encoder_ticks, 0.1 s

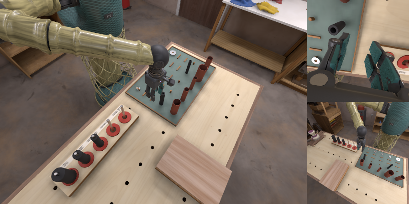R joints 113 32 61 99 -73 -73 -130, 767 -97 1085, 0 0 -100, 15 -99 0, 43. Torso joints 740. Base. Camera 1072 -382 1697, -37 35 -86, 63 78 4
3335,2415,2748,3170,1222,1223,570,43,740,0,0,2048

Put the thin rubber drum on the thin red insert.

3317,2367,2759,3152,1222,1231,557,43,740,0,0,2048
